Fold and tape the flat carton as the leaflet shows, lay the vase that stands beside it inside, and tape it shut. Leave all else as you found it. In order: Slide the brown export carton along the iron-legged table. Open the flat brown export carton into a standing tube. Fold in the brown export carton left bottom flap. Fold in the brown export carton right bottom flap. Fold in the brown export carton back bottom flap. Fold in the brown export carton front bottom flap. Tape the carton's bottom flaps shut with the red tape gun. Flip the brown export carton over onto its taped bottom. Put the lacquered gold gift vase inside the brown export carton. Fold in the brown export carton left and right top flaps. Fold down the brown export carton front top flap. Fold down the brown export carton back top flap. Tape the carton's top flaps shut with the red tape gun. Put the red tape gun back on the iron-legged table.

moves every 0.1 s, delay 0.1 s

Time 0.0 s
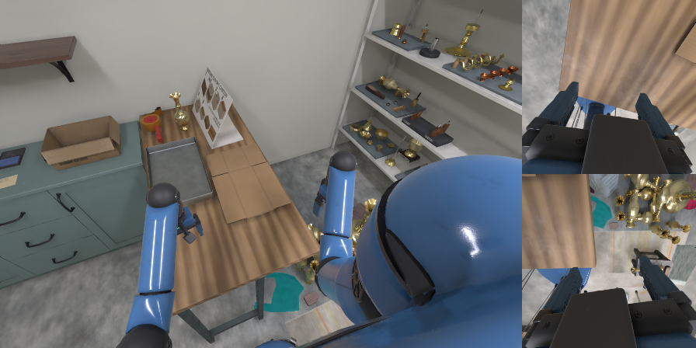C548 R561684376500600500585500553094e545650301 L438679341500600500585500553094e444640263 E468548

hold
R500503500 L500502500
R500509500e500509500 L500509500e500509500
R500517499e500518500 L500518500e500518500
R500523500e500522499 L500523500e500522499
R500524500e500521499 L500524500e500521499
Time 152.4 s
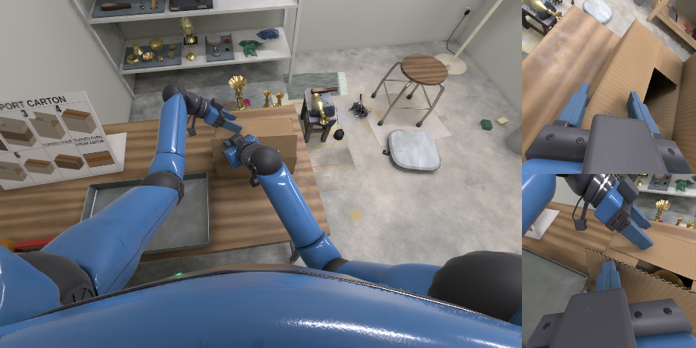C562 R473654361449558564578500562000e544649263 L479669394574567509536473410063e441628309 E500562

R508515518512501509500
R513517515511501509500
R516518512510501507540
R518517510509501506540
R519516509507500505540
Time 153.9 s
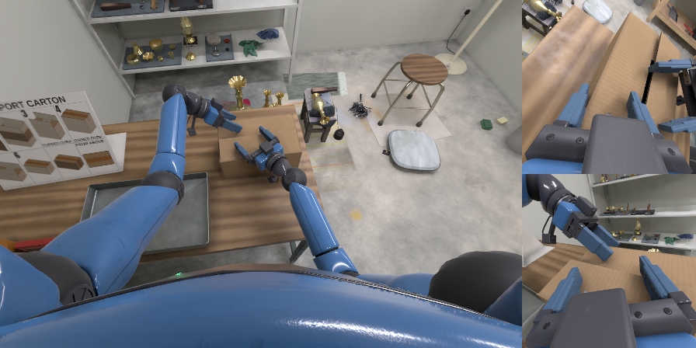C562 R489664376440515579579496561094e551651255 L479669394574567509536473411063e441628309 E500562

R499509500495500498500
R499512500493500498500
R500511500495500498500
hold
hold
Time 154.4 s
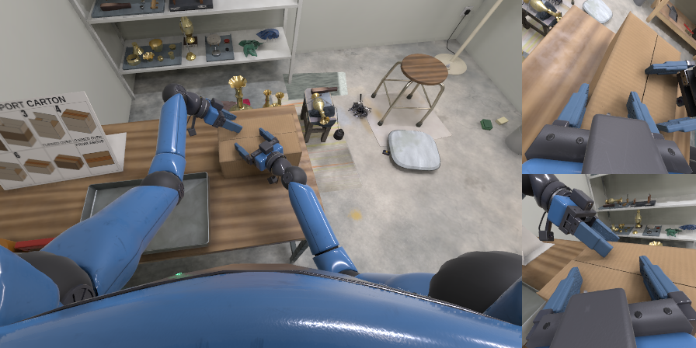C562 R489666376440520578579500561094e551651255 L479669394574567510536473411063e441628309 E500562

L489492500
L479479502
L474473503501501502500
L473477501501501502490
L471485498502500504500
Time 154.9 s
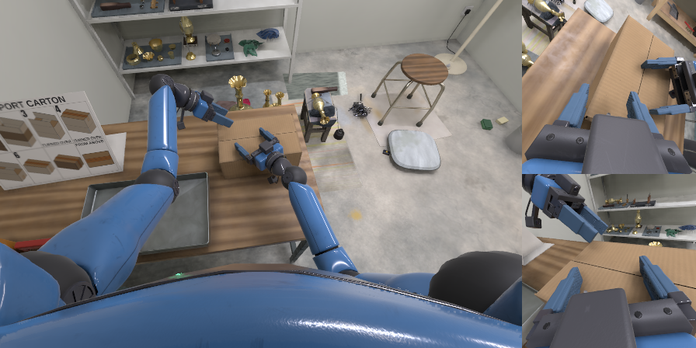C562 R489666376441520578579500561094e551651255 L470661394573568509535474410062e438627309 E500562

L470494494503500506500
L468503490504501507500
L464508486505501509500
L459510482505500511500
L454510480505499513500
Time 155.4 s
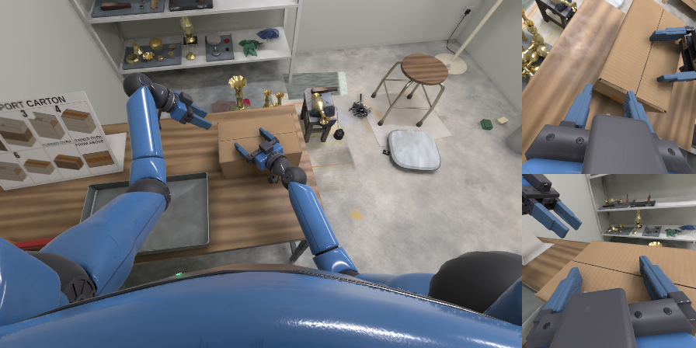C562 R489666376441520578579500561094e551651255 L451660388563576515538486408052e433630305 E500562

L450511477505499515500
L447511474505499516500
L445511472504499517500
L444510471504499518500
L444509469503498519500
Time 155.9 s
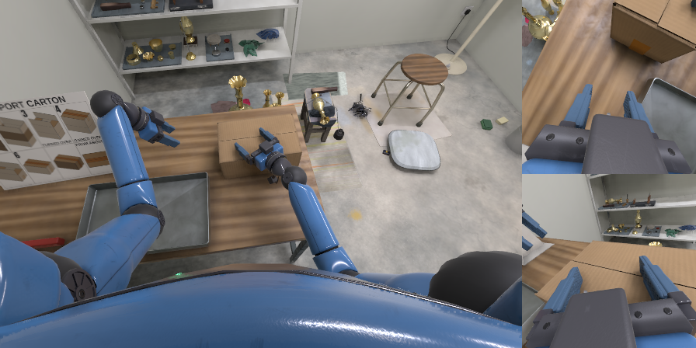C562 R489666376441520578579500561094e551651255 L423666374538589524541507409052e429638292 E500562

L444509468501498520500
L444509467499499520500
L444508465497499519500
L446507463494499519500
L447507461492500518500
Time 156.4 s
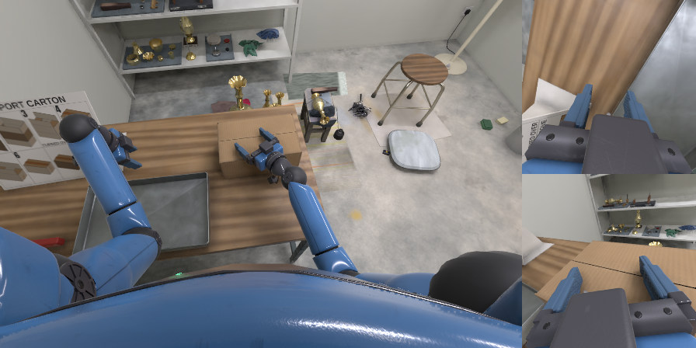C562 R489666376441520578579500561094e551651255 L392670355503597524538521410052e428644279 E500562

L448506460491501517500
L449506458490501516500
L450505458489501515500
L450505457489501514500
L450505457489502513500
